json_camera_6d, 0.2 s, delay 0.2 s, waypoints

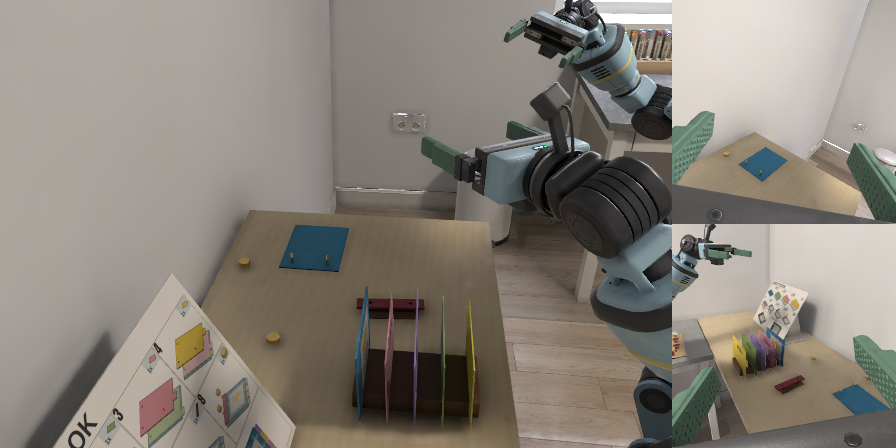R 392 -343 1241, -61 48 -63, -78 -51 37, 110. L 161 -98 737, -43 -40 81, 91 -21 37, 110. Base. Camera 1537, -2 -86 -52
{"right": {"position": [0.392, -0.343, 1.241], "rotation": [0.150, -0.715, -0.683, -0.777, -0.512, 0.366], "gripper": 0.110}, "left": {"position": [0.161, -0.098, 0.737], "rotation": [-0.017, -0.893, -0.450, 0.905, -0.205, 0.373], "gripper": 0.110}, "base": [0.000, 0.000, 0.000]}

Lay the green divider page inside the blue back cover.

{"right": {"position": [0.392, -0.344, 1.240], "rotation": [0.149, -0.714, -0.684, -0.776, -0.513, 0.367], "gripper": 0.110}, "left": {"position": [0.161, -0.098, 0.736], "rotation": [-0.017, -0.893, -0.449, 0.905, -0.205, 0.373], "gripper": 0.110}, "base": [0.037, 0.012, 0.051]}
